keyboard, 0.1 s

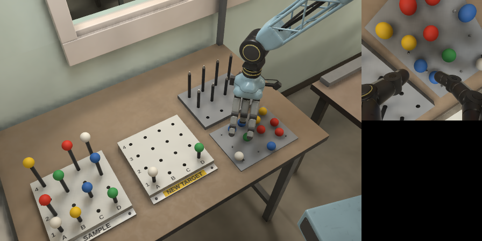R 214 883 786, -1 100 -7, -23 -7 -97, 44, tips 0 -34 175, 30 122 159, 0 33 178, -30 121 161. Base. Camera 1762, -1 76 65, 100 2 0

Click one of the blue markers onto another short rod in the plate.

> f6
